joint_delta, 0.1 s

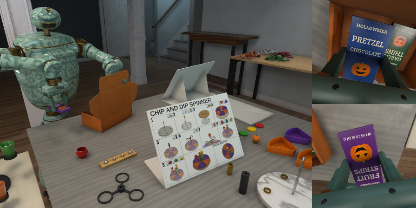R joints 117 50 -111 107 127 -95 85, 491 -247 177, 0 1 -100, -3 -100 -1, 54. L joints 80 15 -68 79 111 -126 101, 554 69 118, 0 0 -100, -3 -100 0, 64. Torso joints 272. Base. Camera 1459 -819 617, -51 77 -39, 83 55 -1

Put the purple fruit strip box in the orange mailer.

R500500500500500500500491 L455488504472426546449491 B500500500
